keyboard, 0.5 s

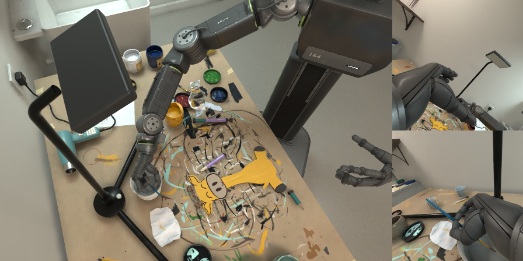R -92 810 249, 52 55 -65, -78 -2 -63, 0, tips 15 31 91, 16 44 92, 5 38 54, -9 35 48, -18 35 44. L 358 521 247, -83 9 56, 56 11 82, 81, tips 13 10 103, 18 -89 104, 3 -89 105, -11 -90 102, -24 -88 86. Camera 917, 4 87 49, 100 -4 0

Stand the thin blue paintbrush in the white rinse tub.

R> a1 f14 w1
